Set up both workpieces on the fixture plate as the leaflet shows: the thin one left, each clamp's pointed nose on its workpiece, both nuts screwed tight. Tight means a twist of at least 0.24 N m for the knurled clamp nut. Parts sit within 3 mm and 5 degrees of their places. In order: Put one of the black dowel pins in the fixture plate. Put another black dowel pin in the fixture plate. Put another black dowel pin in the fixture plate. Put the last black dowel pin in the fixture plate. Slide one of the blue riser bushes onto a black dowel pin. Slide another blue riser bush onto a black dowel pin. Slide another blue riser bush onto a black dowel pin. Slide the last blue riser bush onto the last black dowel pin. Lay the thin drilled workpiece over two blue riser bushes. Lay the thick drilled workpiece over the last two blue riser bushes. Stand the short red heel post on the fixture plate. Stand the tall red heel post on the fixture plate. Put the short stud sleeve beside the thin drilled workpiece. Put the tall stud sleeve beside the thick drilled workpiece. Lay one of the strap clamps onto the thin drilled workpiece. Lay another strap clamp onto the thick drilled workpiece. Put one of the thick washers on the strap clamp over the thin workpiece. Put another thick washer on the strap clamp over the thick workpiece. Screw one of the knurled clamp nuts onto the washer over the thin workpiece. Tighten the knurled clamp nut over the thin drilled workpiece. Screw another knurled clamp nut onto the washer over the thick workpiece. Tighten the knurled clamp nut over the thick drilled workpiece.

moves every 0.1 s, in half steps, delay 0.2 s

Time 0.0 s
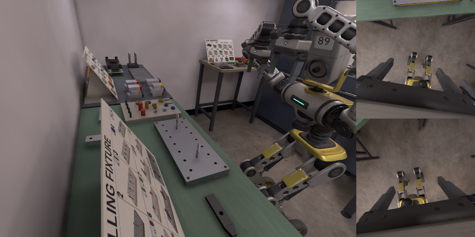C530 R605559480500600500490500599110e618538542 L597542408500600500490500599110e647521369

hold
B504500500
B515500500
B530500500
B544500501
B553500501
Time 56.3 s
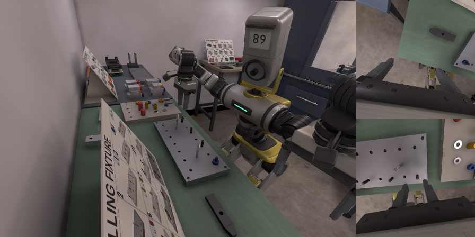C530 R510590436500600500449500586038e503545505 L571576311500600500453500588110e636554316

R457500602503486501500e530552577
R455500603501486502500
R456506600500488500500
R456512596502488499500
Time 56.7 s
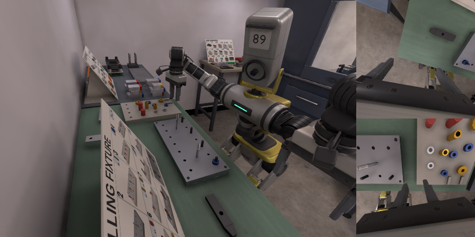C530 R500590458500600500440500580038e508557524 L571576311500600500453500588110e636554316

R462524581503490501500
R475538559503492501500
R485542535
R492532515
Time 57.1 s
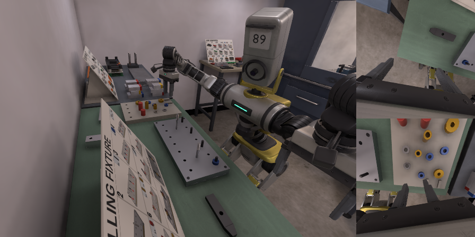C530 R492594477500600499434501575038e516569537 L571576312500600500453500588110e636554316

R497520504
hold
hold
hold
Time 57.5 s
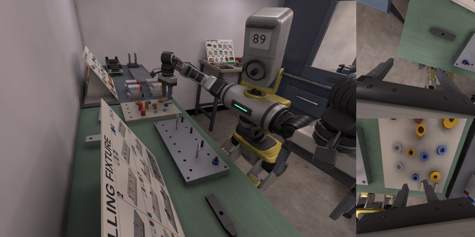C530 R490600480500600500433500574038e519574540 L571576311500600500453500588110e636554316

R500518500
R500536500500500500494
R498544501
R500542500
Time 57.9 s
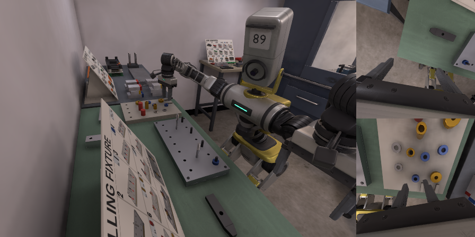C530 R490602480500600500433500574038e519574540 L571576311500600500453500588110e636554316

R500532500
R500520500
R500510500
R500506500
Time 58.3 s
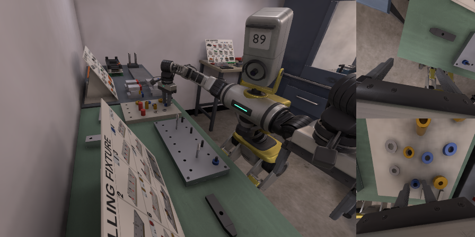C530 R490610481500600500433500574032e521577542 L571576311500600500453500588110e636554316

hold
hold
R500500500500500500477
hold
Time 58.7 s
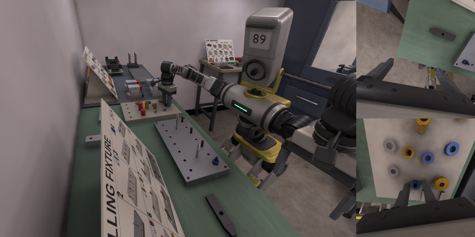C530 R490611481500600500433500574032e521578542 L571576311500600500453500588110e636554316

hold
hold
R500496500
R503476496
R506454486
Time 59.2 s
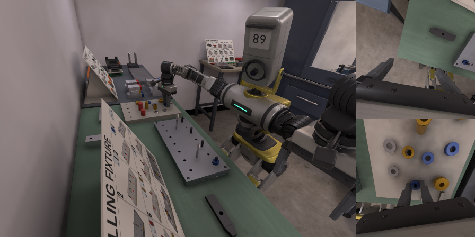C530 R490611481500600500433500574023e521578542 L571576311500600500453500588110e636554316

R518446457
R530452429e460444458
R540470413e459440452
R542486408e458444443
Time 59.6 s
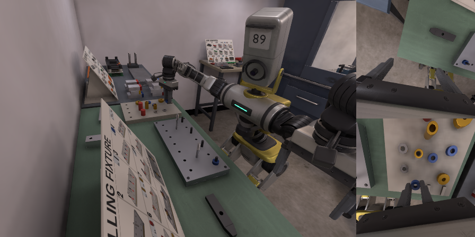C530 R493602474500600500433500574023e517574539 L571576312500600500453500588110e636554316

R542496405e458446434
R543500402
R543502402
R543500402
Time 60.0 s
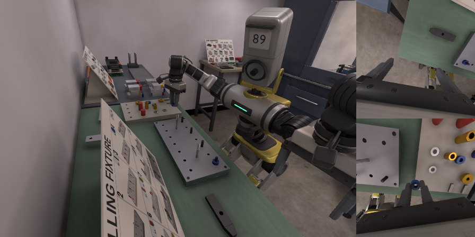C530 R502599454500600501433499574023e508560526 L571576312500600500453500588110e636554316

R543500402e475454407
R543500402e482456403
R543500402e488464400
R541502403e495472396
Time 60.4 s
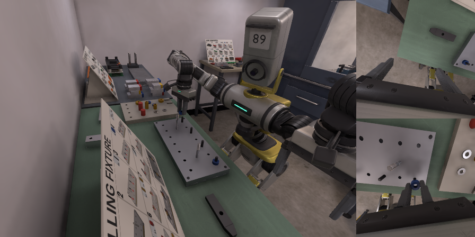C530 R512599433500600501433499574023e501550506 L571576311500600500453500588110e636554316

R541502403e502476397
R543500402497498499500e508480396
R541500403e515486399
R538502410e518492407
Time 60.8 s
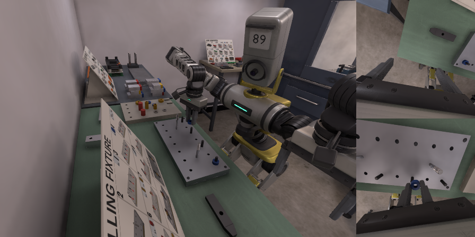C530 R521599412500600501433499574023e500543483 L571576311500600500453500588110e636554316

R532504424e520498422
R526506439e517500439
R517508459
R508510477
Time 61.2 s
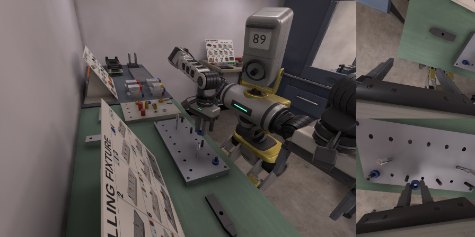C530 R530600394500600501432499574023e504540462 L571576311500600500453500588110e636554316

hold
R499504498
hold
hold
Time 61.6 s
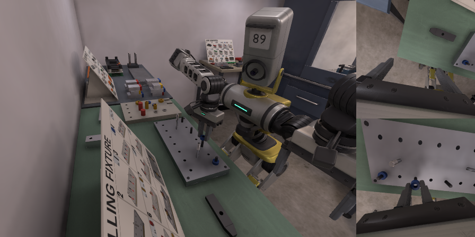C530 R531601389500600500432500574023e505541456 L571576311500600500453500588110e636554316

hold
R501506502
R504514503
R503518501
R500518500
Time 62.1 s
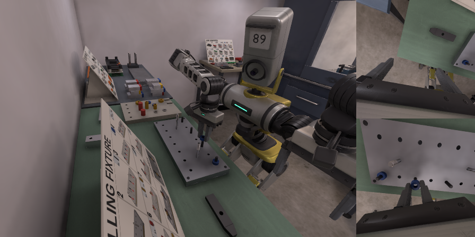C530 R531602390500600500432500574023e505541457 L571576311500600500453500588110e636554316

R500526500
R500534500
R500530500
R500518500
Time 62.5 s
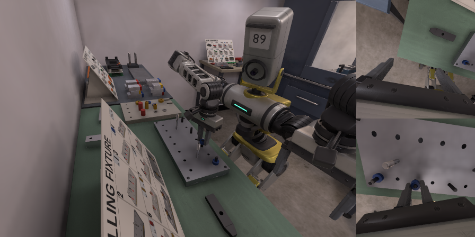C530 R532608390500600500432500574023e504543456 L571576312500600500453500588110e636554316

R500508500
hold
hold
R500502500500500500514
R500502500500500500509
